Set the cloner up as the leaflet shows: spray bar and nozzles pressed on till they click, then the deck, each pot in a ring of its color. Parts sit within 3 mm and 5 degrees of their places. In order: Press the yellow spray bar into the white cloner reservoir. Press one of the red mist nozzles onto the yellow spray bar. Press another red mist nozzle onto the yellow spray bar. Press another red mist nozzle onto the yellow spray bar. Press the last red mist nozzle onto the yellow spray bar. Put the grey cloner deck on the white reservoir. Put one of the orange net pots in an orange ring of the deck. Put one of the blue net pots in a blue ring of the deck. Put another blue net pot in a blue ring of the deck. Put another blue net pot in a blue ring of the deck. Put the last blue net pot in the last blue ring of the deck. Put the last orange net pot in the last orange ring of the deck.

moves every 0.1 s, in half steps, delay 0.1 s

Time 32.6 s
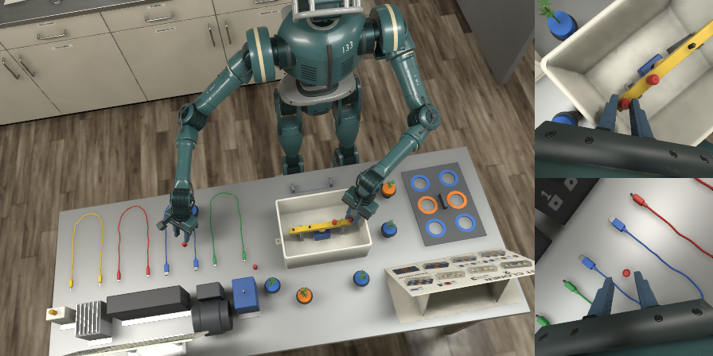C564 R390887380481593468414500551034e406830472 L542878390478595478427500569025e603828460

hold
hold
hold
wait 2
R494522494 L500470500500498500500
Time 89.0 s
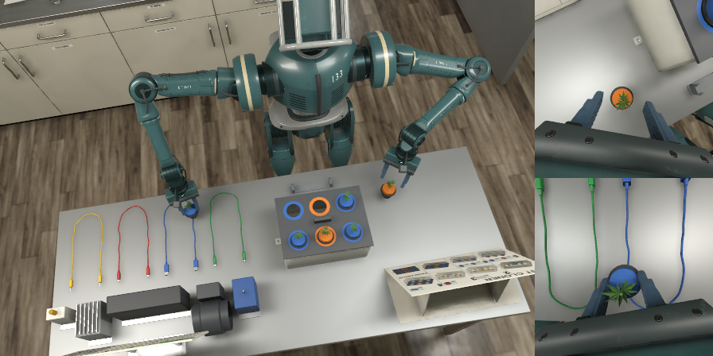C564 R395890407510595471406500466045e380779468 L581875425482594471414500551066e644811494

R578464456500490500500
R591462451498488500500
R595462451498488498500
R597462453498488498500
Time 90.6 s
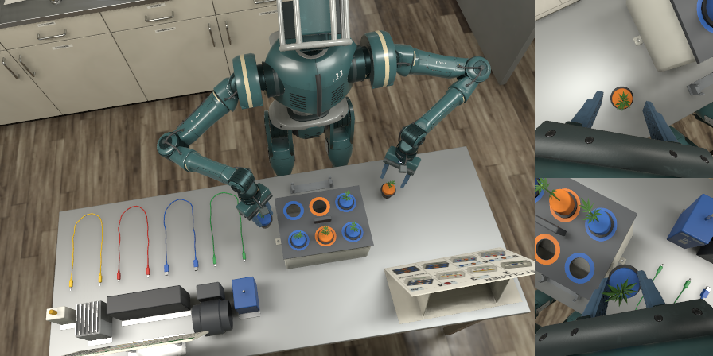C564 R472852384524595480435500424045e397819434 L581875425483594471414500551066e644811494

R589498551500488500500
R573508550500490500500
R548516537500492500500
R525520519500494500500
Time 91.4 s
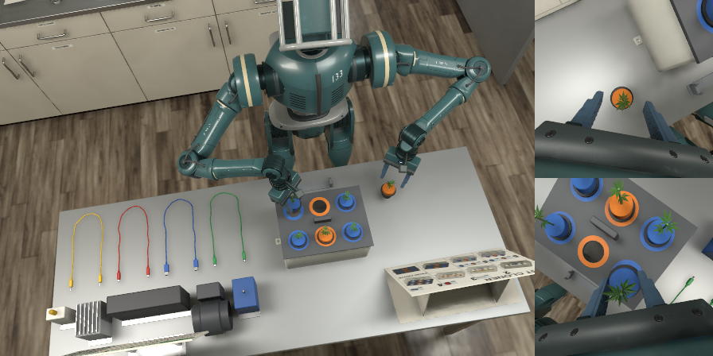C564 R493853396525595483444500417045e411827424 L581875425482594471414500551066e644811494

hold
hold
R498498498
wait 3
R500524500
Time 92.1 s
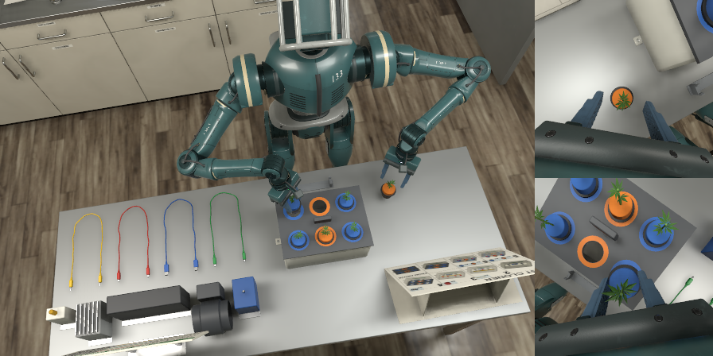C564 R493853396525595483444500417045e411827424 L581875425482594471414500551066e644811494

R500546500
R500556500
R500550500
R500540502
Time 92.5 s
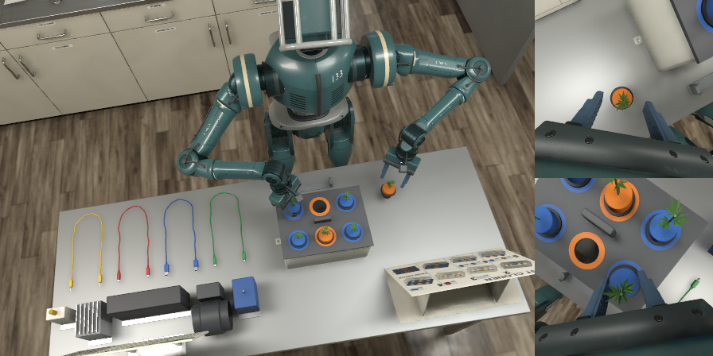C564 R493862396525595483444500417045e410829426 L581875425482594471414500551066e644811494

R500526502
R500512500
hold
hold
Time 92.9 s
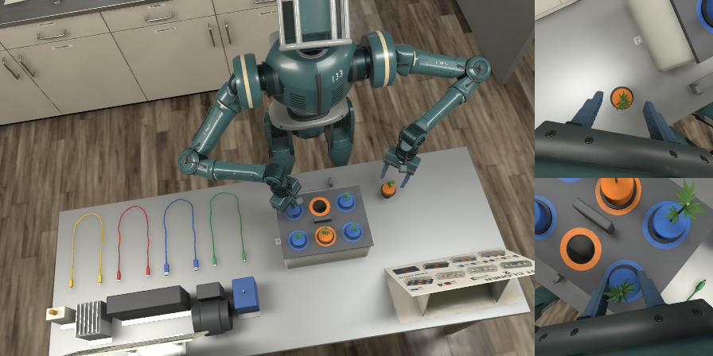C564 R493867396525595483444500417045e410831428 L581875425482594471414500551066e644811494

R500500500500500500517
hold
R500498500
hold
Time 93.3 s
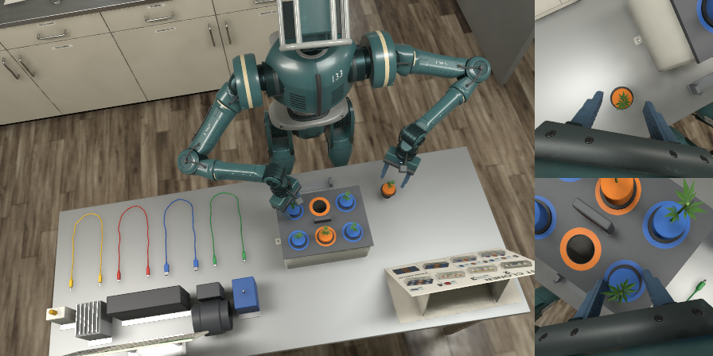C564 R493867396525595483444500417062e410831428 L581875425482594471414500551066e644811494

hold
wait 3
R500472500 L498528502
R500444498 L496554502
R500434498 L496570502
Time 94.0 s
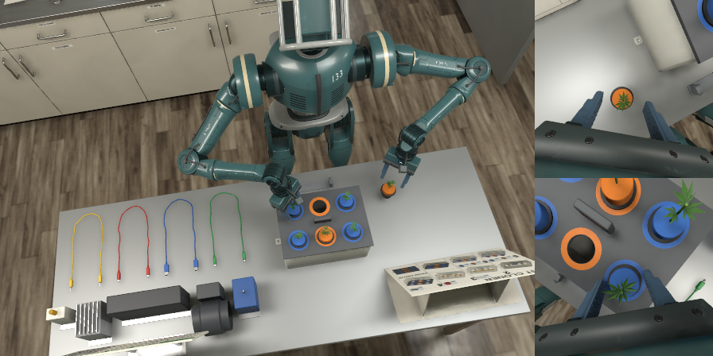C564 R493865396525595483444500417062e410831427 L581877426483594471414500551066e644812494

R498444498 L500572500
R487448489500508498500 L500560500
R471450476498514496500 L500540500500500500460e496512494
R446456461494520494500 L502520500500500500460
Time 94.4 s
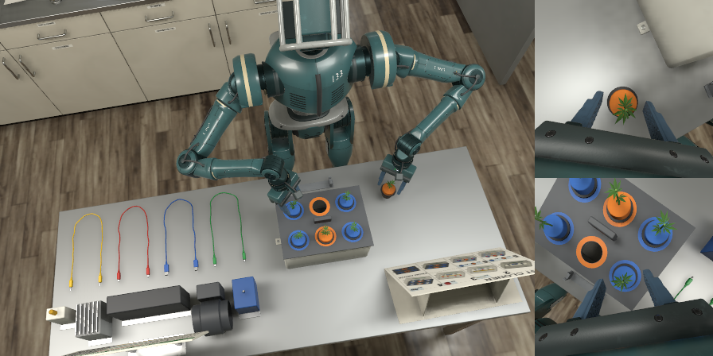C564 R492852395525595482442500418062e410826424 L581891426482594471414500551066e642819493

R424468452492526494500 L500506500500500500460
R410496451494530494500 L500502500500500500460
R406520455494532496500 L500500500500500500460
R404538463496534498500 L500500500500500500490
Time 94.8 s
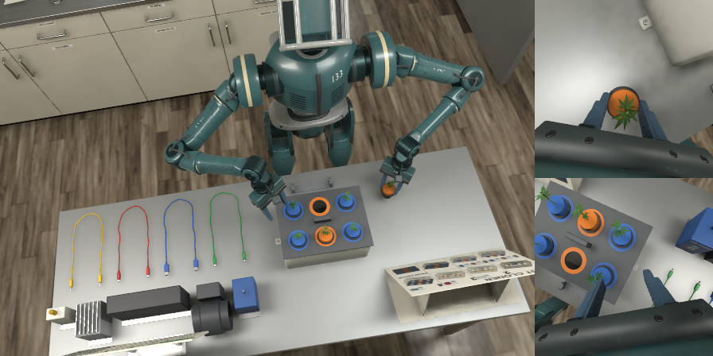C564 R478846386526593474429500430062e400820431 L581894426482594471414500551045e641819492

R405546473498536500500 L500500500500500498490
R405550487502536500500 L500500500500500498490
R404548497504536502500
R400540505506536502500
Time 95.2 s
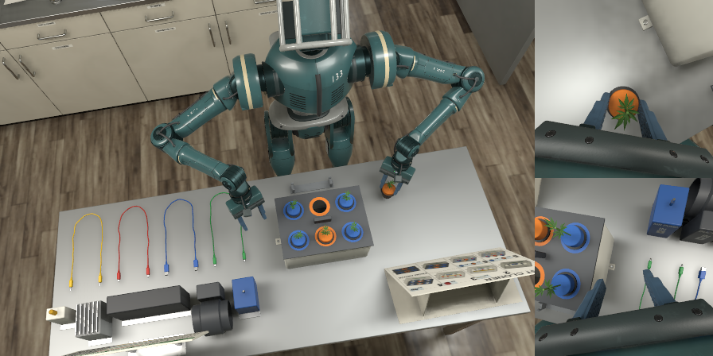C564 R458855380519592467413500450062e389815444 L581894426483594471414500551045e641819492

R401530511506532502500
R417518514504524502500
R439508513502518502500
R468502506
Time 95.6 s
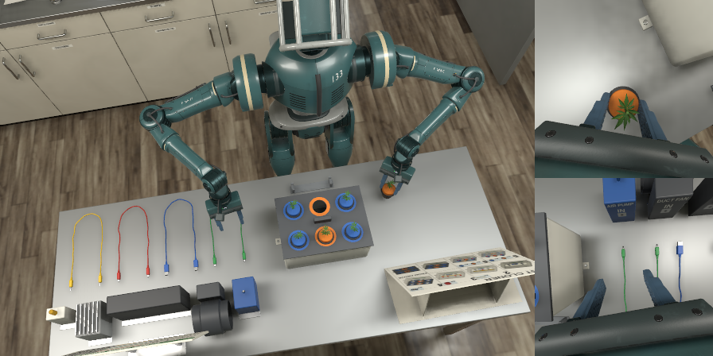C564 R438861381510594467404500471062e382804455 L581894426483594471414500551045e641819492

hold
R500502500
hold
hold
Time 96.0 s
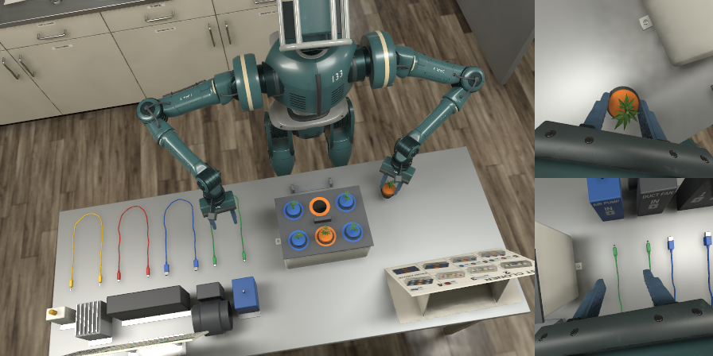C564 R434862382509594467403500475062e381801457 L581894426483594471414500551045e641819492

hold
hold
R500500502
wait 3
L498484498
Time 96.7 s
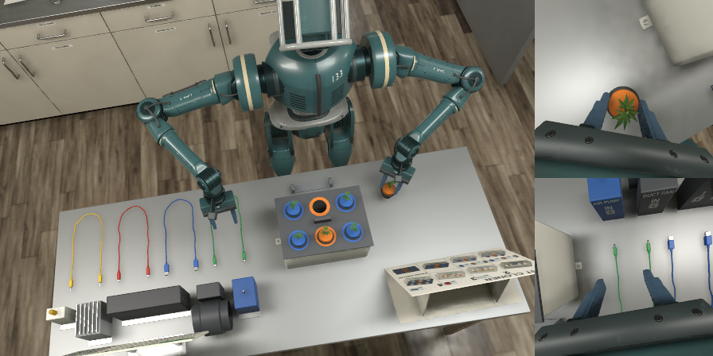C564 R434862383509594467403500475062e381800457 L581894426483594471414500551045e641819492

L494466494500502500500
L483448479498506502500
L472436466498508502500
L462424454500510500500
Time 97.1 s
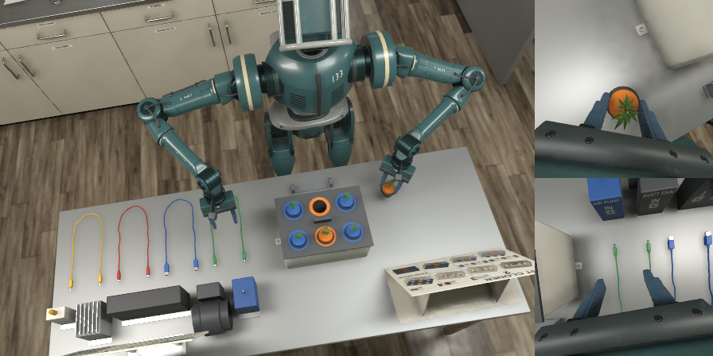C564 R434862383509594467403500475062e381800457 L579888424482594471415500553045e642818491

L459418448500510500500
L457416446500512500500
L457416446498512502500
L455414444498512502500
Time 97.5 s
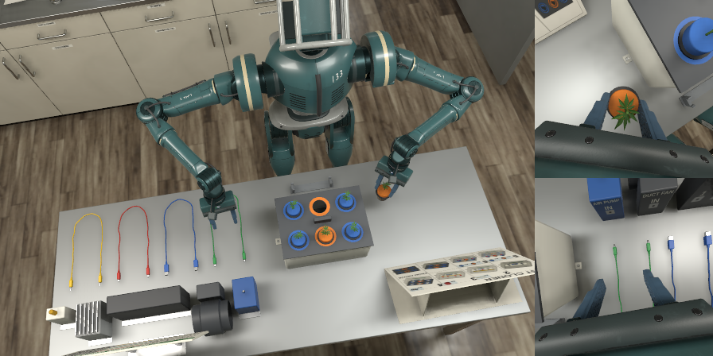C564 R434862383509594467403500475062e381800457 L571871414480594472419500559045e639821479

L457414444498514500500
L455416443498516500500
L451420445500516502500
L443422449500518502500
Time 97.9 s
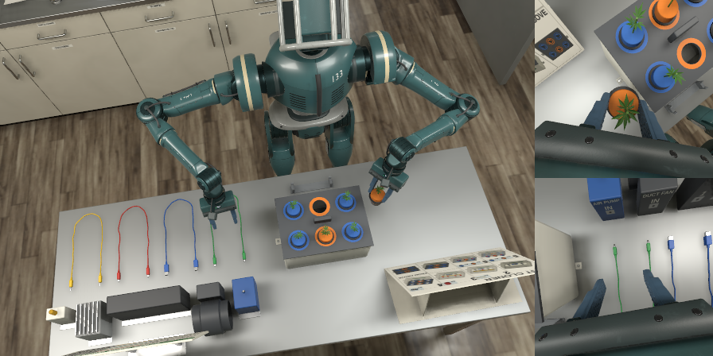C564 R434862383509594467403500475062e381800457 L562853402477594473426500567045e632821462

L432428454498518500500
L418442464498516500500
L405460475500514500500
L398482491500510498500
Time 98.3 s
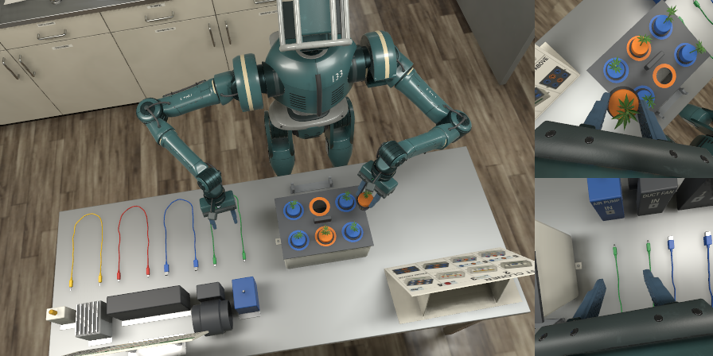C564 R434862383509594467403500475062e381800457 L548838392473593476435500576045e620817444

L396504504500506498500
L405530521500504498500
L416552532
L434566539502502500500
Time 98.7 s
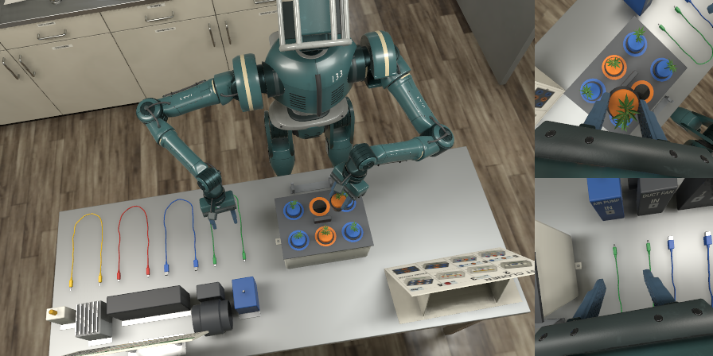C564 R434862383509594467403500475062e381800457 L527839392473594479439501579045e605817432

L450568539
L470556528502502500500
L485542515500502500500
L494522506500502500500
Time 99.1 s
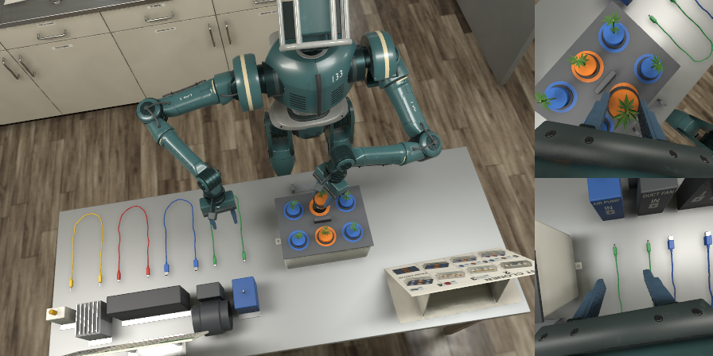C564 R434862383509594467403500475062e381800457 L516852399473594480440500580045e598824432

L498508502
hold
hold
L502520498
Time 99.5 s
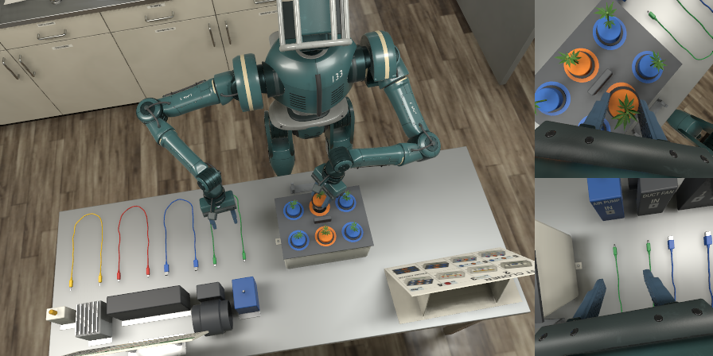C564 R434862383509594467403500475062e381800457 L515855400473594480441500581045e598825432

L502542498
L502554498
L500548500
L500538500
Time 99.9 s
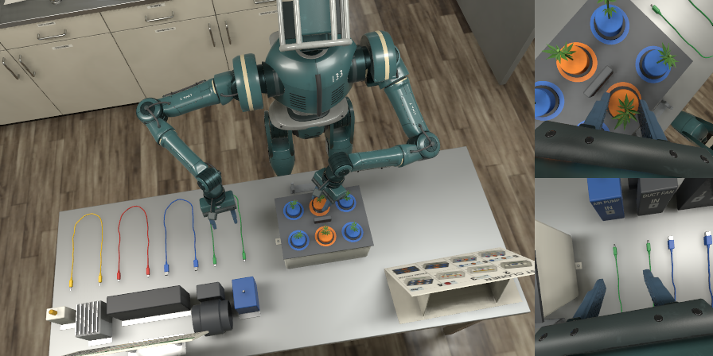C564 R434862383509594467403500475062e381800457 L515863400473594480441500581045e599828434

L500524500
L502512500
hold
hold
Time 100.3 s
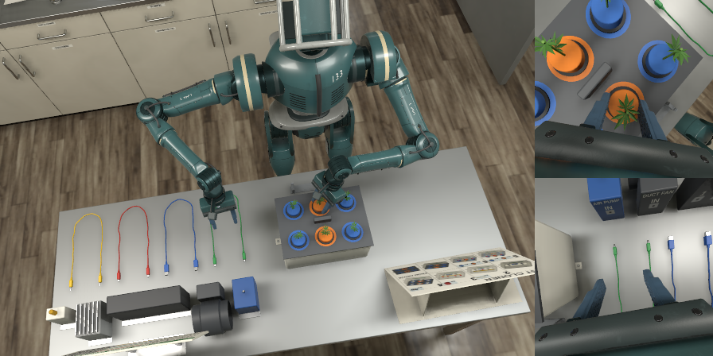C564 R434862383509594467403500475062e381800457 L515868400473594480441500581045e599831436

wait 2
L500500500500500498517
L500498498
L500498498500500500500
hold
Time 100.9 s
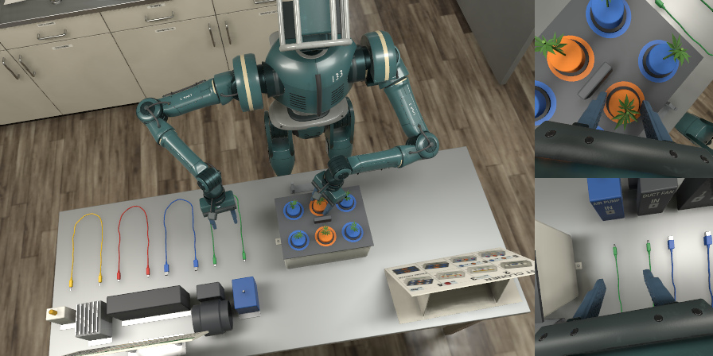C564 R434862383509594467403500475062e381800457 L515867400474594480441500581060e599831436

hold
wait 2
L500468502
L502436500
L508414498498496502500
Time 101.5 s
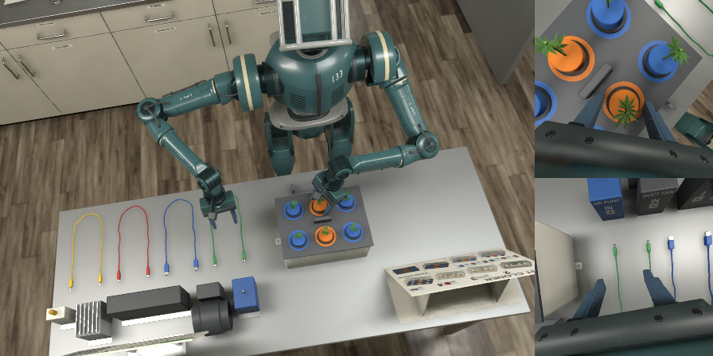C564 R434862383509594467403500475062e381800457 L515865400473594480441500581062e599830435

L524414499498490502500
L558430497498484504500
L588454495496478506500
R502500500 L608478498498472504500
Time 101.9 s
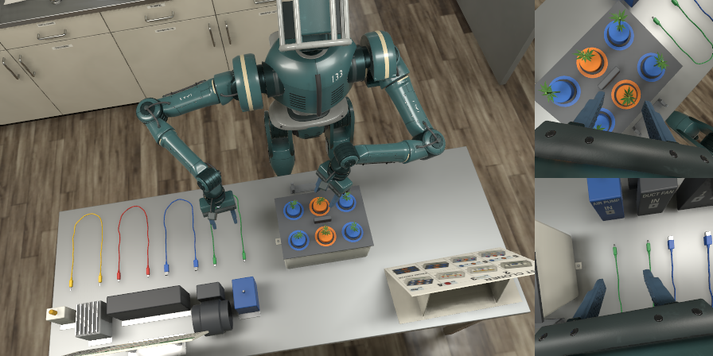C564 R434862383509594467403500475062e381800457 L521848400473593477436500577062e603823434

L614492504502470500500
L613490514504468496500
L605482524506470494500
L585478527504476496500
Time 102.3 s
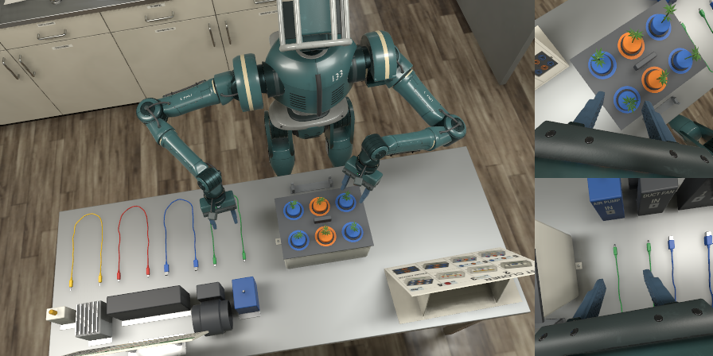C564 R434862383509594467403500475062e381801457 L544845401478593471421500561062e620820446

L561480523502484498500
L531488514
hold
hold
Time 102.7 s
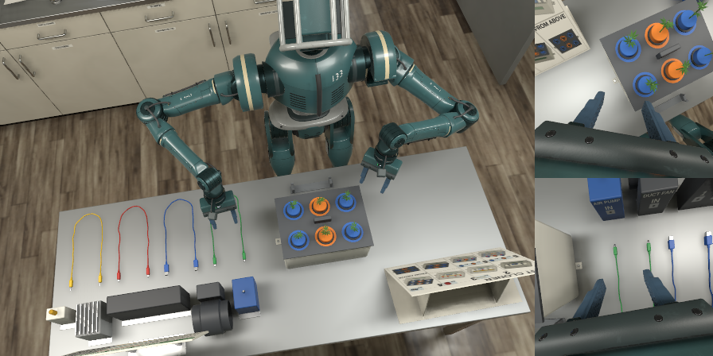C564 R434862383509594467403500475062e381801457 L558841405483594470414500551062e629817454

L500500498
hold
hold
hold
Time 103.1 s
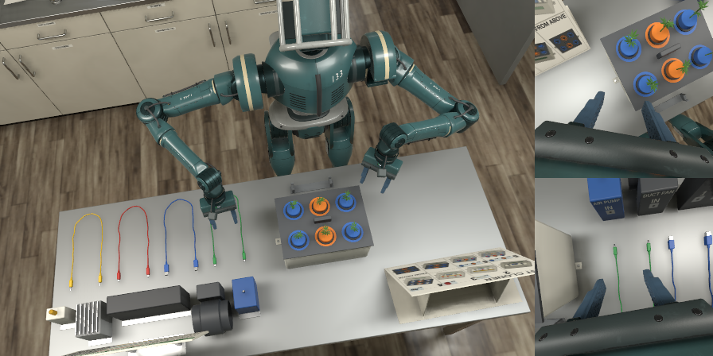C564 R434862383509594467403500475062e381801457 L558841405483594471414500551062e629817454

hold
hold
hold
hold
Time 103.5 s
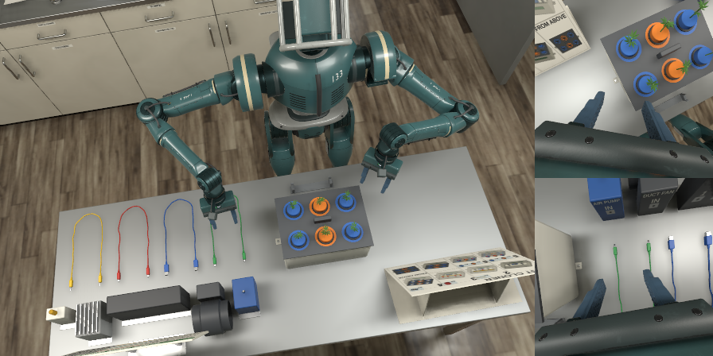C564 R434862383509594467403500475062e381801457 L558841405483594471414500551062e629817454

hold
hold
hold
hold
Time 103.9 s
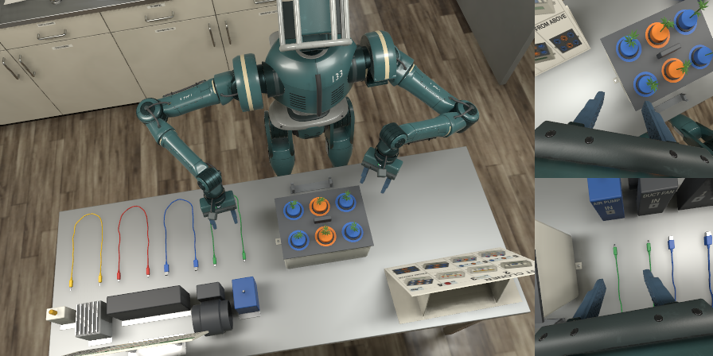C564 R434862383509594467403500475062e381801457 L558841405483594471414500551062e629817454

done
